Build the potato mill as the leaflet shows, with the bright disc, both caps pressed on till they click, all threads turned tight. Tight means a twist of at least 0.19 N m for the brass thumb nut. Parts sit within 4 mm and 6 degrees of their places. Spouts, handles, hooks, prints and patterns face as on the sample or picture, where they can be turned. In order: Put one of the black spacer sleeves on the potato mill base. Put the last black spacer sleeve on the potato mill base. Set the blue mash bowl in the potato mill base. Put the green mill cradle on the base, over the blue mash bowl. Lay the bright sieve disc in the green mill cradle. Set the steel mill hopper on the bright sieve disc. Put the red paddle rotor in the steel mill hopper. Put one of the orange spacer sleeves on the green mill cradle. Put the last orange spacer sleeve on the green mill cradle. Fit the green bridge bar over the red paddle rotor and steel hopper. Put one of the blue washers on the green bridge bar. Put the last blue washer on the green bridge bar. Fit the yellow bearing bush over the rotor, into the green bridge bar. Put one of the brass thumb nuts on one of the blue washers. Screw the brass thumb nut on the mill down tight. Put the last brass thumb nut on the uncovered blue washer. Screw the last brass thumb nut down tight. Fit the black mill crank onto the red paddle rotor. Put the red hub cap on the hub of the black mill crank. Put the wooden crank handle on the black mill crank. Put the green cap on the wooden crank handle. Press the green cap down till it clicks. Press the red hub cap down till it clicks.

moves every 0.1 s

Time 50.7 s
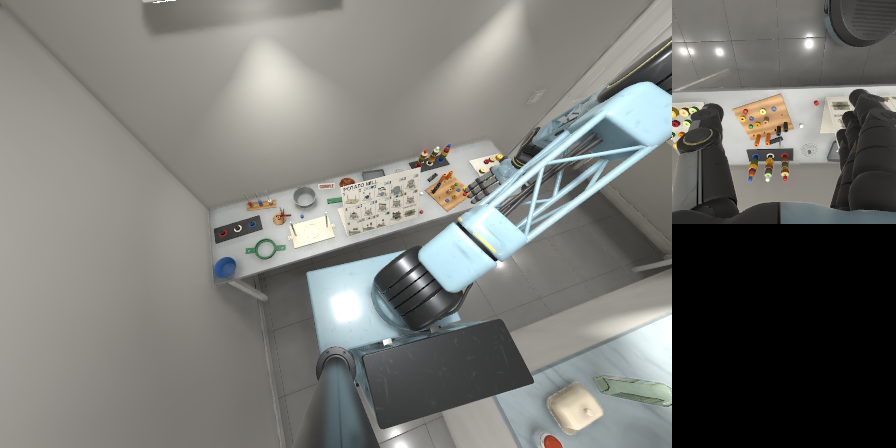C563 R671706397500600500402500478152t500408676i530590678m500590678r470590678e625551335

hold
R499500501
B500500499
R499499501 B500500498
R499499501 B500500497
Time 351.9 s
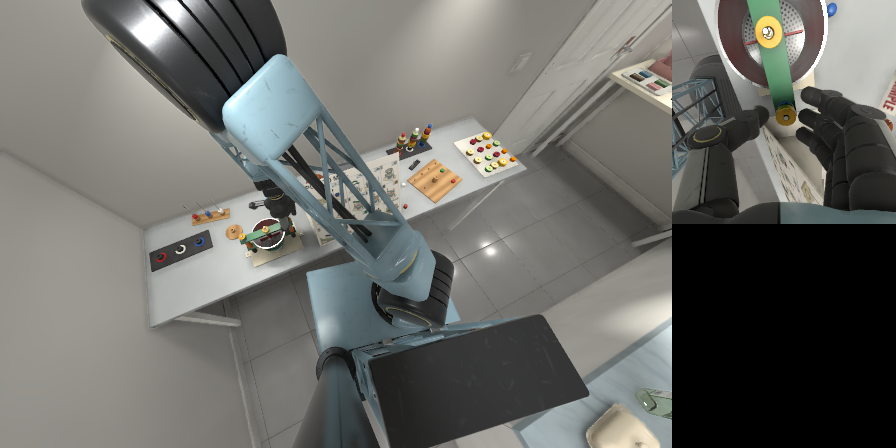C563 R448699359500600500472500596038t500468676i530529678m500529678r470529678e468526311

R501499501500444500500
R502500501500444500500
R501500500499444500500
R500500501499444500500
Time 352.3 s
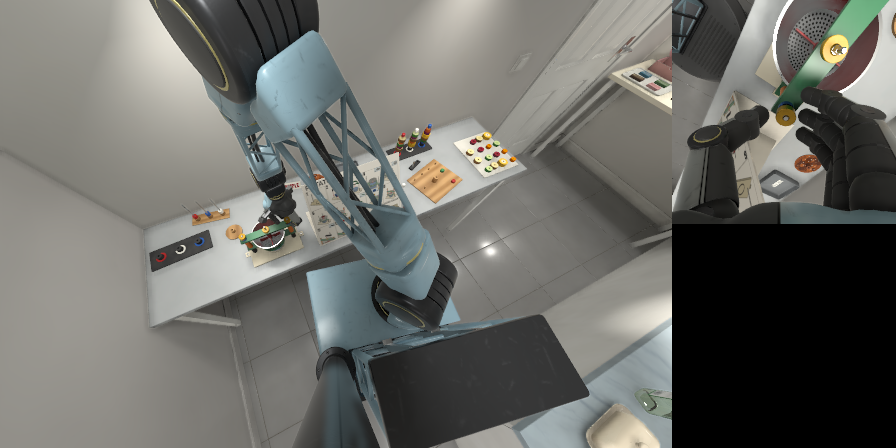C563 R448699359500600500412500548038t500468676i530529678m500529678r470529678e476524319

R500500501499444500500e516498519
R501499501500444501500
R500500500500444501500
R500500501500444500500
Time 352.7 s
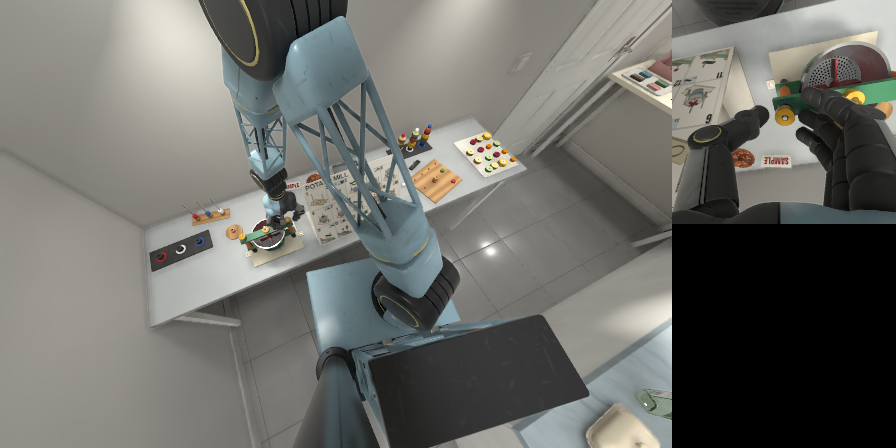C563 R448699359500600501404500472038t500468676i530529678m500529678r470529678e482524327

R500500501499443500500e514501518
R500500501499443500500
R500500501500444500500
R500500501500444500500
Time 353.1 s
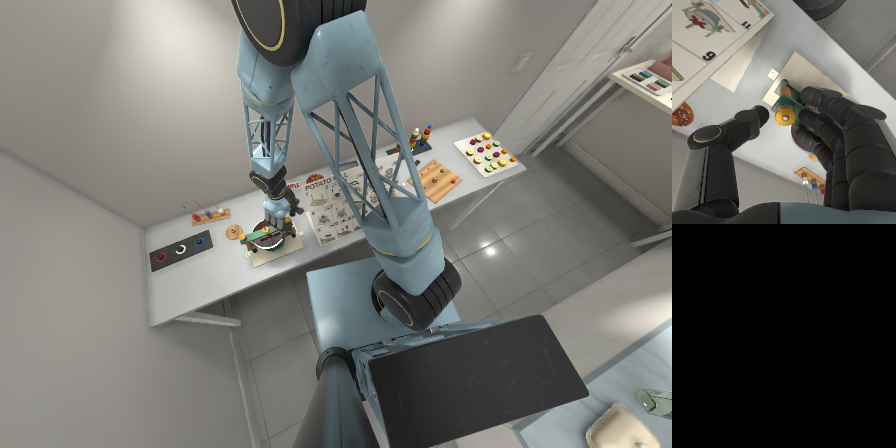C563 R448699360500600500445500417038t500468676i530529678m500529678r470529678e488524334

R499500500500447500500
R499500500500464500500
R500500500500484501500
hold
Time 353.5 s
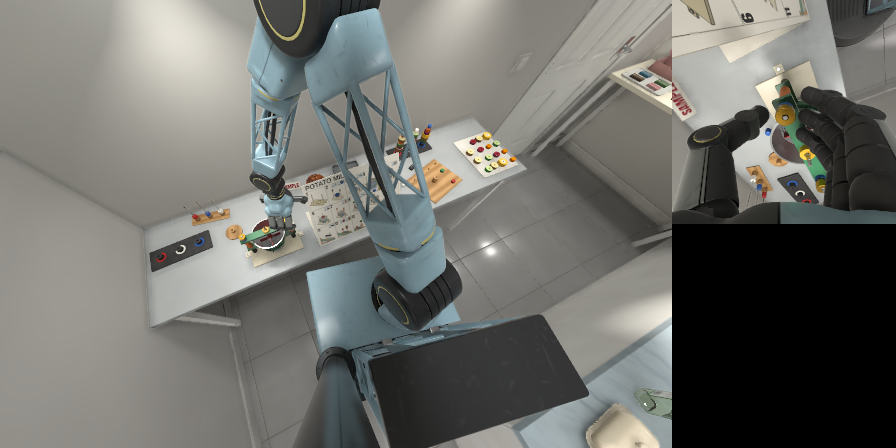C563 R448699360500600500494500400038t500468676i530529678m500529678r470529678e493525339

hold
hold
R500500500500502500500t500503500i500498500m500497500r500498500
R500500500500503500500t500506500i500494500m500495500r500494500
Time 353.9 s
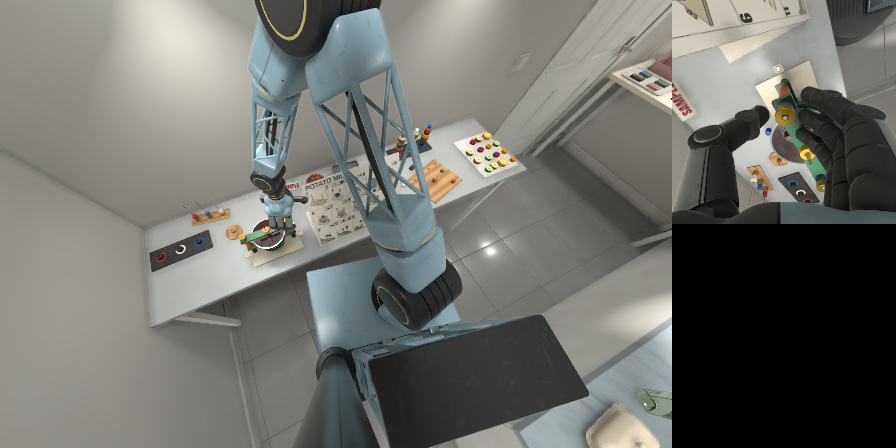C563 R448699360500600500493500400035t500469676i530528678m500528678r470528678e493525339

R500500500500503500500t500510500i500491500m500495500r500491500
R501499500500503500500t500505500i500496500m500495500r500496500
R501499500500503500500t500505500i500496500m500495500r500496500
R500500500500508500500t500501500i500501500m500499500r500501500
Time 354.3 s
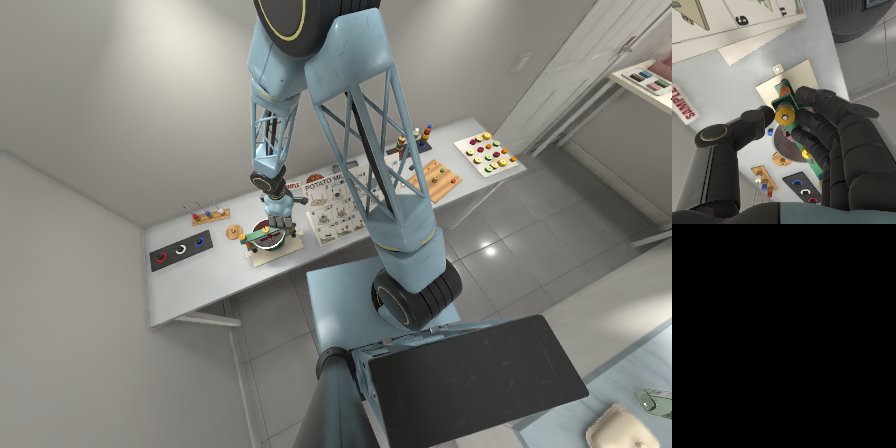C563 R448699360500600500489500401025t500476676i530522678m500524679r470522678e493525339

R500500500500525500500t500505498i500498499m500497498r500498499
R501500500500544499500t500510496i500496499m500494498r500496499
R501500499500556499500t500512495i500494498m500493497r500494498
R501500499500558500500m500492498r500494499
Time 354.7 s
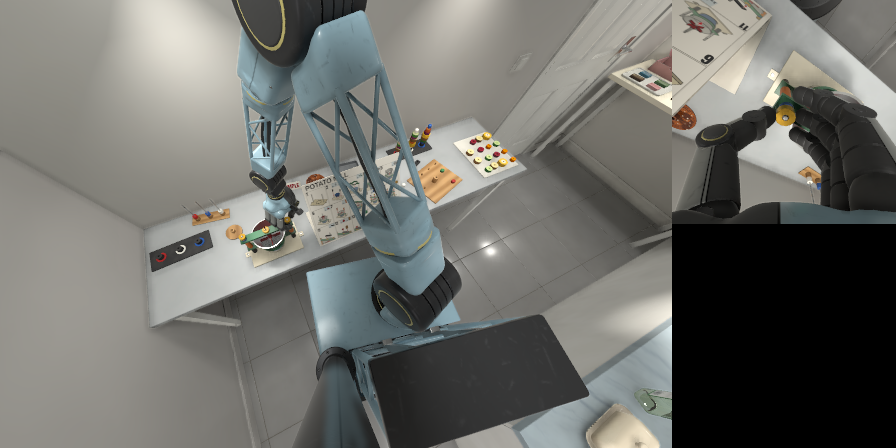C563 R448699360500600500433500426022t500479675i530518676m500524678r470518676e488525334

R501499499500558500500i500496499m500491498
R500499498500558500500t500510497e482499478
R500499498500558500500
R500499498501558500500t500510497m500490497
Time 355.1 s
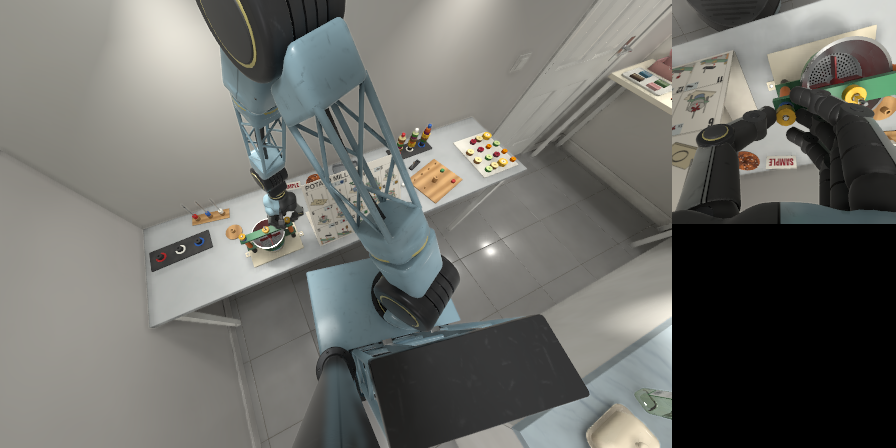C563 R449699359500600500400500497022t500479675i530515676m500524678r470515676e482524327

R500500499501558499500i500499500m500490497
R499500499500558499500t500511497m500489497r500499500
R498500499500558500500i500499500
R499500500500558500500
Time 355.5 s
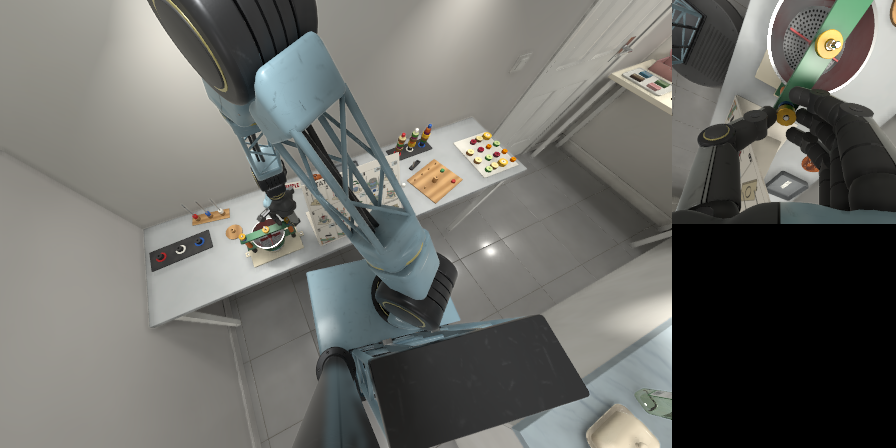C563 R449699359500600500423500563022t500479675i530514676m500524678r470514676e475525319

R499500500500557500500t500510496e479505476
R499500500500557499500t500508497i500501501m500491498
R499500500501558499500t500506498m500492498r500501501
R499500501501558499500t500505498i500502501r500502501
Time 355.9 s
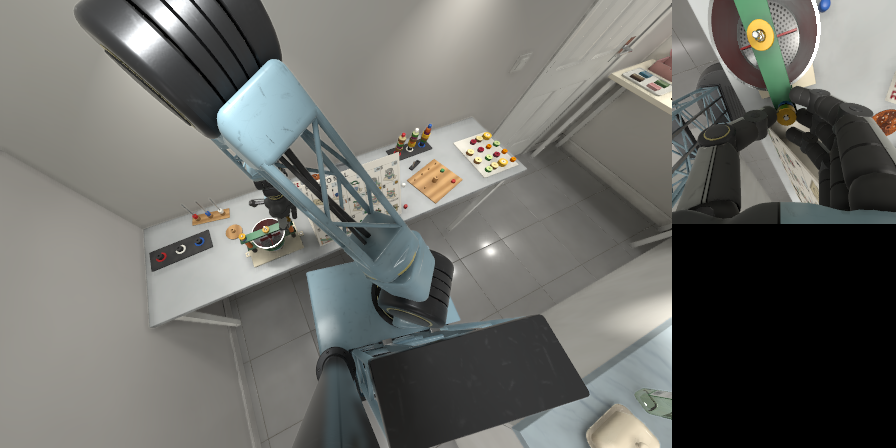C563 R448699358500600500492500600022t500479675i530515676m500525679r470514676e467527310

R499500501501557500500t500504498m500493498
R500500501500556500500t500503498i500502500r500502500
R500500501500554500500t500504499m500493498r500502500
R500500501500553500500t500505498r500501500
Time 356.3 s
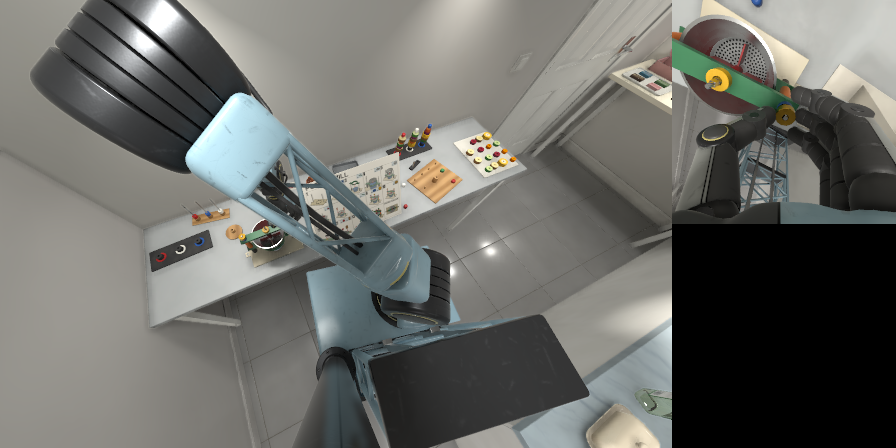C563 R448699359500600500572500570023t500478676i530517677m500524678r470517677e459530301

R500500501500553500500t500509497i500498500m500491498r500499500e479513477
R500500501500553500500t500511496i500497499m500490497r500497499
R500500501501552499500
R500500501501551499500
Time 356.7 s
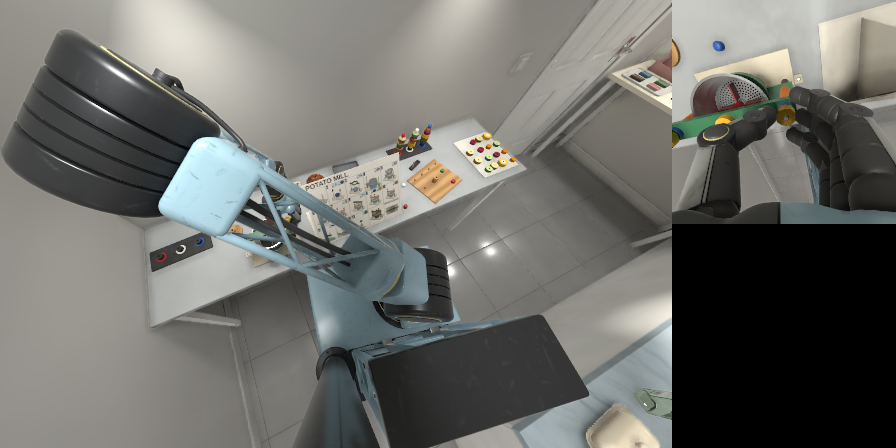C563 R447699359500600500600500504022t500479675i530515676m500524679r470514676e451536292

R501500501500550500500t500509497
R501500501500549500500t500508497i500501500r500501500e484515482
R502500501500549500500t500507498i500501501
R501500501501548500500m500491498e485517481
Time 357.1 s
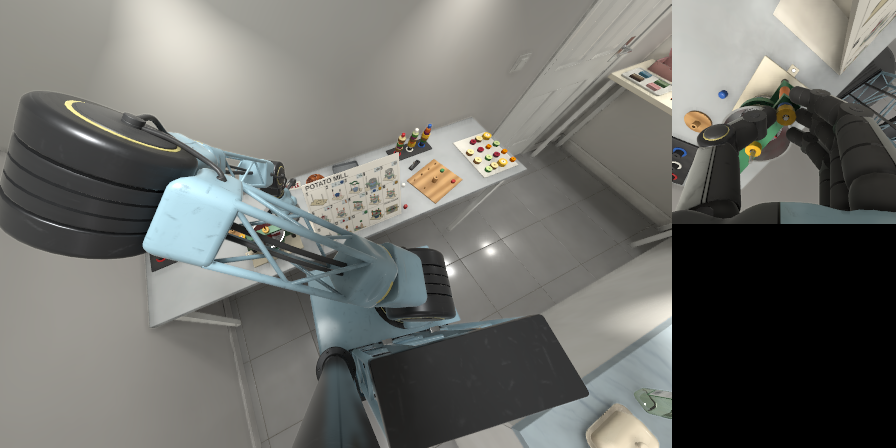C563 R447699359500600500584500446022t500479675i530515676m500524679r470515676e445542285

R501500501501548500500
R501500501500548500500
R501500500500548500500t500506498e487516485
R502500500500545500500t500505498i500501500m500492497
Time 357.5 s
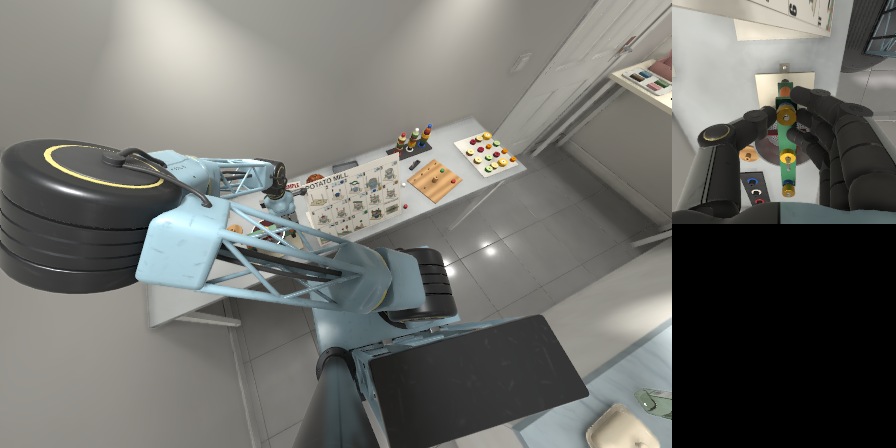C563 R448699359500600500525500403022t500479675i530516677m500525679r470515676e440548278

R501500500500530500500t500504499m500492498r500501501
R501500500
R500500500500502500500m500492498
R500500500
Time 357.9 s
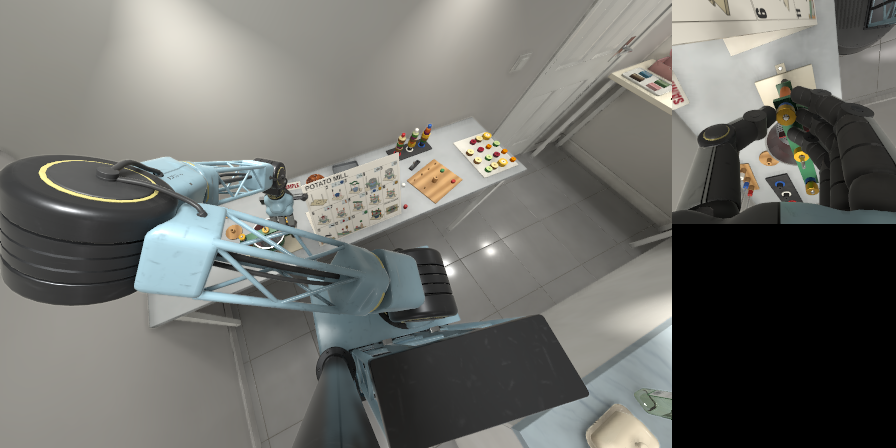C563 R448699359500600500506500400023t500479676i530516677m500525679r470516677e438551276

Rm500493498
Rt500502499m500496499
R500500501500499500500t500501500m500499500
R500500501500497500500t500499500m500501500r500501500
R500500501500496500500i500501500
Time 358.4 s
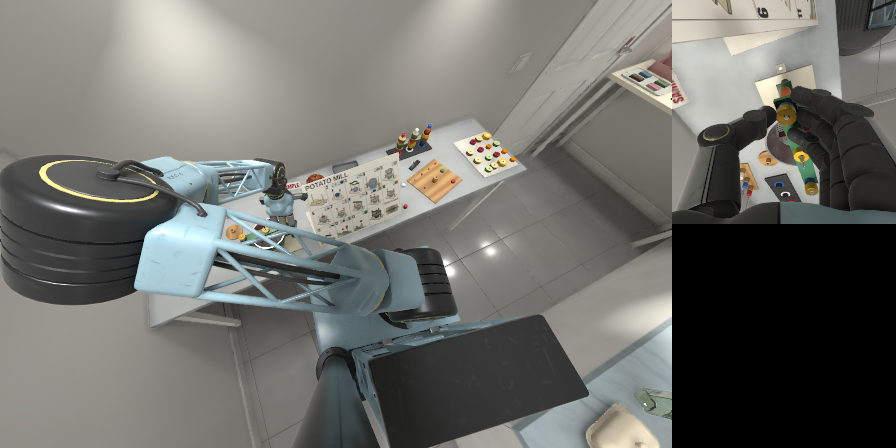C563 R448699360500600500508500400024t500478676i530516677m500526679r470516677e438551277

R500500500500488500500t500498500i500502500m500501500r500502500e502497502
R500500500500472500500i500503500r500502500
R500500500500459500500t500495500i500505500m500504500r500505500e510488511
R500500500500453501500t500492500i500510501m500507499r500510501
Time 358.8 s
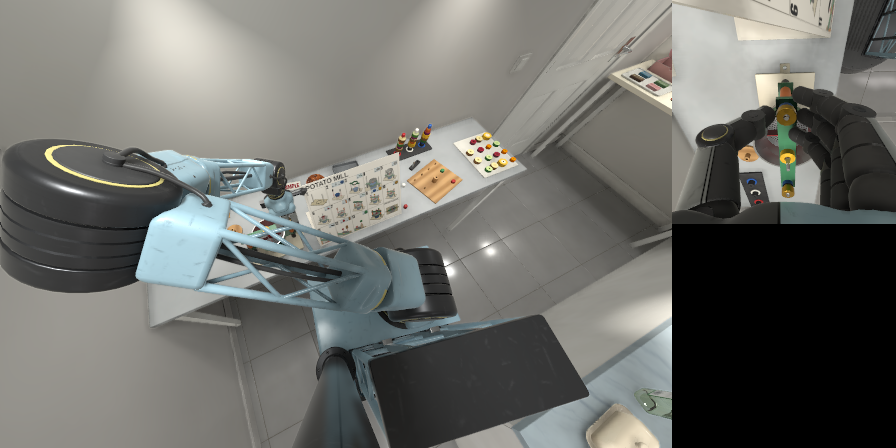C563 R448699360500600500533500406027t500476676i530518677m500527679r470518677e440548279

R499500499500452500500i500509501m500505499r500510501e512485513
R499499499500452500500i500507501m500501499
R499499499500451500500e512486514
R500500499500451500500i500502500m500497500r500502500
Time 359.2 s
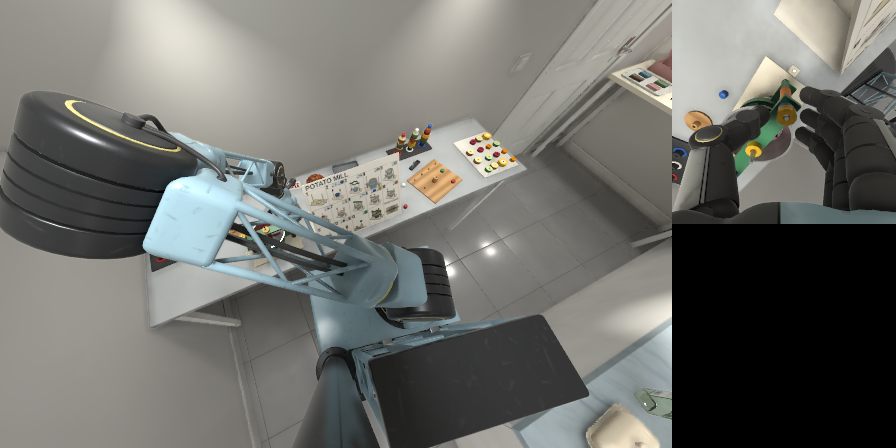C563 R447699360500600500584500446039t500469676i530528678m500532678r470528678e446541285

R500500498500451500500m500498500
R500500498500451500500i500501500
R501499499499450500500e517486519
R501499499499449500500
